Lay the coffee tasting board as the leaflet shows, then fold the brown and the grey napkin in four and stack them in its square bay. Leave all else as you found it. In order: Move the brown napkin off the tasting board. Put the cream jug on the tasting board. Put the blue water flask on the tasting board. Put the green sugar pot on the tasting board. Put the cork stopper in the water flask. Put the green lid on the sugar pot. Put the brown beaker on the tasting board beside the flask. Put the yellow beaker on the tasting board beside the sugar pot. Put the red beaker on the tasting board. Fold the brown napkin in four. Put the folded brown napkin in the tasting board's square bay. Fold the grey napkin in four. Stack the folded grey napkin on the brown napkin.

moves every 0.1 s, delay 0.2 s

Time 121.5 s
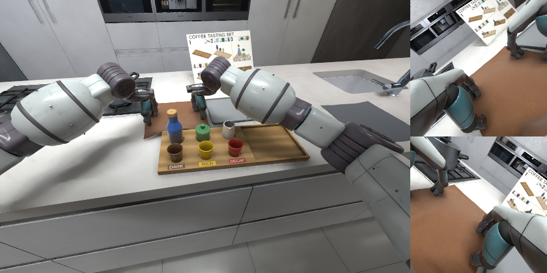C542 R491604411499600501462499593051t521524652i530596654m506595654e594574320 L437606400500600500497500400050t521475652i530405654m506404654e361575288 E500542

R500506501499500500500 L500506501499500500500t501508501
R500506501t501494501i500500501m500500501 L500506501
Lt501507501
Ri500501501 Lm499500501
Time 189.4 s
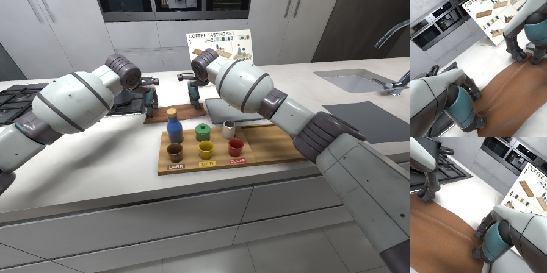C542 R485603428500600499471500596022t521537653i530579655m506579654e576570325 L436604413500600500505500400044t521474653i530410654m506410654e370576296 E500542

R504483484500499499500i500503500 L503483478t500496500i500504500m500505500
R507490474t500498500 L503490467t500497500i500504500
R509496467 L503496460t501495499m500502499e481499482
R510501464e529507490 L502501462t500501500i500500501m500501500e482499482
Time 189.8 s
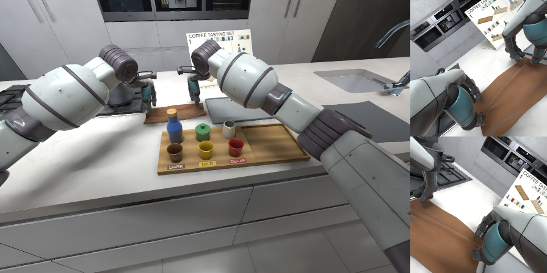C542 R487595422500600500470500596030t521533653i530583655m506583654e580568325 L437595406500600501505501400033t521469653i530415654m506416654e366574293 E500542

R510502465 L501501471t500501500i500499500
R508503471 L501501484499500500500t500494499i500504499m500502500
R506503478 Lt500501501i500501500m500500501
R503502488 Lt500499500i500501500m500501500
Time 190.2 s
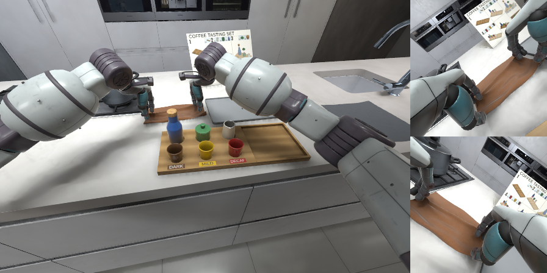C542 R491595409500600501471499596030t521533653i530583655m506583654e591571321 L437595394500600501505501400030t521467653i530416654m506417654e360574287 E500542

Lt500503501i500499501m500499500
hold
hold
R500502500 L500501500
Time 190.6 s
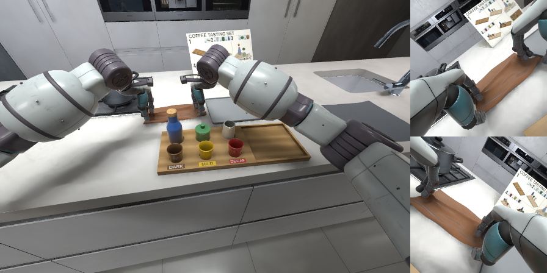C542 R491596405500600500470500596030t521533653i530583655m506583654e593572320 L437596393500600500505500400029t521467653i530417655m506417654e360574287 E500542

R500509502 L500510499
R500518503 L500520499
R499522504501500501500 L500526500
R498520503 L500523501
